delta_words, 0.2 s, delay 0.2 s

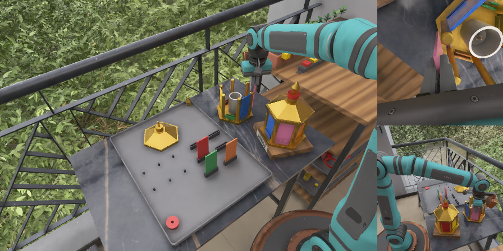R 232 626 837, 0 100 0, -100 0 -7, 3. Camera 1479, -5 71 71, 100 8 0

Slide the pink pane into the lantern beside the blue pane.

R left 4 near 1 close 3
